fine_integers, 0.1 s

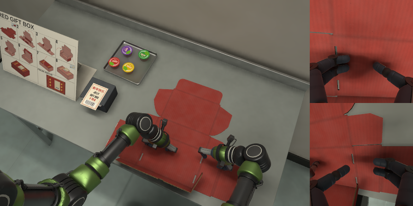R 506 -151 37, -1 25 -97, 3 -97 -25, 48, tips 0 -33 130, 12 32 130, -12 32 131. L 483 62 4, 7 -1 -100, 1 -100 1, 48, tips 0 33 130, 12 -32 130, -12 -33 131. Base. Camera 145 -101 1147, 40 21 -89, 42 -91 -2
50634,-15109,3708,-28894,-417,70,4814,0,-3297,12961,1151,3234,13042,-1152,3219,13074,48272,6246,410,31301,152,1087,4797,0,3294,12972,1151,-3154,13012,-1151,-3272,13054,0,0,0

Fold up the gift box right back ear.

56062,-17035,2357,-29858,-427,47,4822,0,-3300,12900,1151,3288,13079,-1152,3248,13075,48042,6490,-661,31346,118,1102,5975,0,3746,13244,1151,-3152,13002,-1151,-4591,13546,3,-8,-1
